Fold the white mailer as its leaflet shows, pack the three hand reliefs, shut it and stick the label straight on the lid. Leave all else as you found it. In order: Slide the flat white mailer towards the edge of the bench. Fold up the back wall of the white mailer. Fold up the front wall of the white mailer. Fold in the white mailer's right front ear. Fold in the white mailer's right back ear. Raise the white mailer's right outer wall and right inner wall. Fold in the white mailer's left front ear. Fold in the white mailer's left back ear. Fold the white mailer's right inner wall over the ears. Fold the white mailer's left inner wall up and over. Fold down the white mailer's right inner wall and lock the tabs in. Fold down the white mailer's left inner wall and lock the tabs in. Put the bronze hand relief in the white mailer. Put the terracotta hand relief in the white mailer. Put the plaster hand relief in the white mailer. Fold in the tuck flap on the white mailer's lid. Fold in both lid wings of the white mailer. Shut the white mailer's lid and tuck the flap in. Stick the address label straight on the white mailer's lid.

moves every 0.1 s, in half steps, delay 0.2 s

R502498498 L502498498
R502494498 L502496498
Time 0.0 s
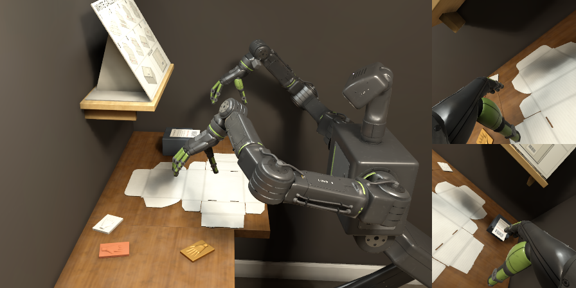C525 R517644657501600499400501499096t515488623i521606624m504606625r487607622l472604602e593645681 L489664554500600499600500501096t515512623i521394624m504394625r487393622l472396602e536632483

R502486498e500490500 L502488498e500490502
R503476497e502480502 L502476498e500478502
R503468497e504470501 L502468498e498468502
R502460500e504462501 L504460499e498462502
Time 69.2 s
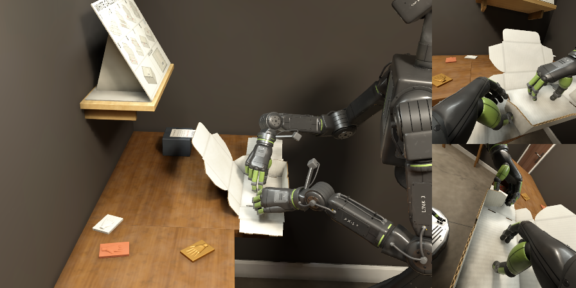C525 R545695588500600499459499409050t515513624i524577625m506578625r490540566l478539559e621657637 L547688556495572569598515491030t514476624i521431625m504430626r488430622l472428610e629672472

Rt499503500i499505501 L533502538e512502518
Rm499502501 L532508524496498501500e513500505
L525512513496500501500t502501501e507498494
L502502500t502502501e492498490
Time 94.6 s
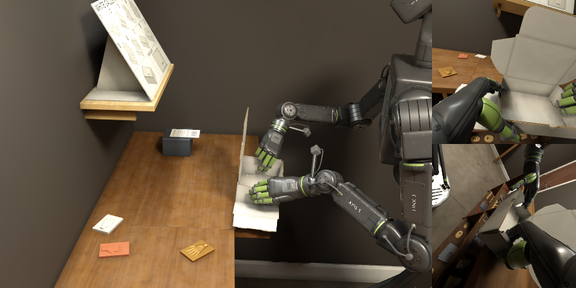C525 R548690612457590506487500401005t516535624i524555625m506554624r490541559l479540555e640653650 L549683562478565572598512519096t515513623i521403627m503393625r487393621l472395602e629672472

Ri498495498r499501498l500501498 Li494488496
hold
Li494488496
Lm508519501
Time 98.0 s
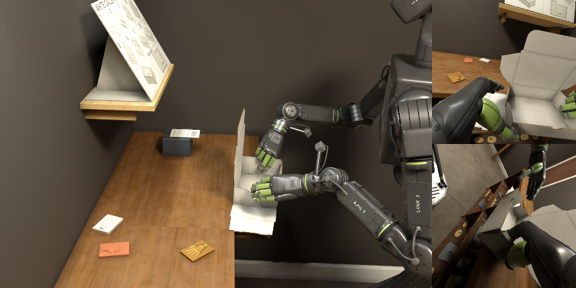C525 R548690613456590507484500401005t515535624i524556625m506555625r490543555l478541551e641654650 L549673549479565573598512518096t515512623i521398625m504393625r488393622l472395602e625666456

R478498484502494500500 L483478430500494500500
R464498477500494500500 L480484435500492500500
R455498469500490500500 L476486436500490500500
R445496465500488500500 L474488436500488502500
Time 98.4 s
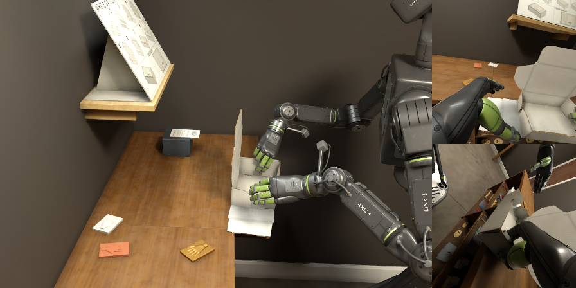C525 R544691610457590506487500401005t515535624i524556625m506555625r490543555l478541551e635654648 L545668533477565572597512521096t515512623i521398625m504393625r488393622l472395602e624656442

R441498461500488500500 L475494438500486502500e512470471
R459498472500492500500 L483498459500490500500e506480482
R487496488t499512496i499496498m499493496 Le503494495
Rm499493497
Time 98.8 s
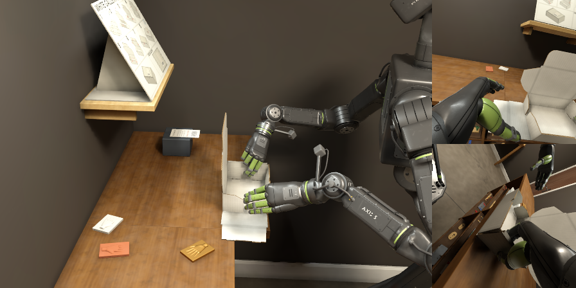C525 R532691602456590502495500400005t515535624i524556625m506555625r490543555l478541551e621654641 L539666519470565570595512529096t515512623i521398625m504393625r488393622l472395602e626650435

R505498503500500502500t499511497i499497499m500494497
hold
hold
hold
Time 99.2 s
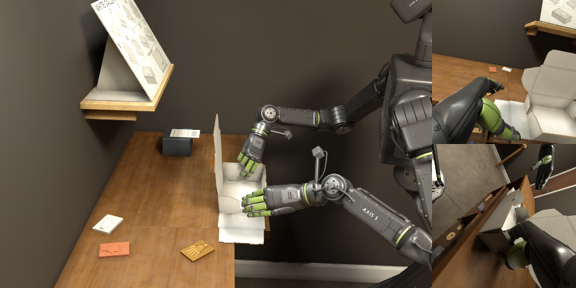C525 R531690601456590502496500400005t515535624i523556625m506555625r490543555l478541551e621654641 L539666519470565570595512530096t515512623i521398625m504393625r488393622l472395602e626650435

hold
hold
L504498499
L503504495496502499500e502498498
L504510491489506498500e499496496
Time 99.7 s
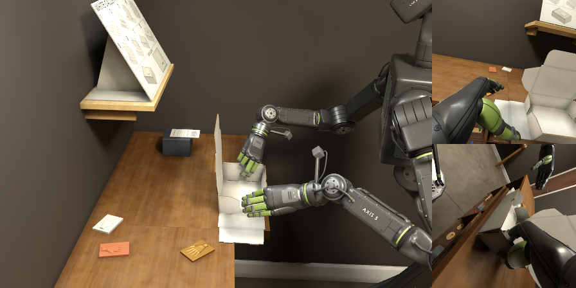C525 R531690601456590502496500400005t515535624i523556625m507555625r490543555l478541551e621654641 L539666519470565570595512530096t515512623i521397625m504393625r488393622l472395602e627650435

L506518489485510497500e500494492
L507522486483512497500e500492492
L508526482479514496500e502490489
L512528477476518495500e502486489
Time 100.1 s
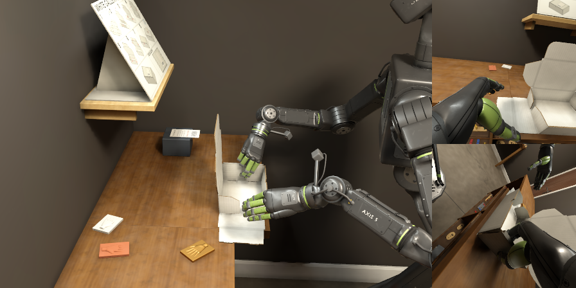C525 R531691601456590502496500400005t515535624i523556625m507555625r490543555l478541551e621654641 L540670516476572565597512523096t515512623i521397625m504393625r488393622l472395602e627649434

L513530473474520495500e501484487
L516532470472524496500e501482485
L518530468471528496500e499482486
L517528466472530496500e499480486
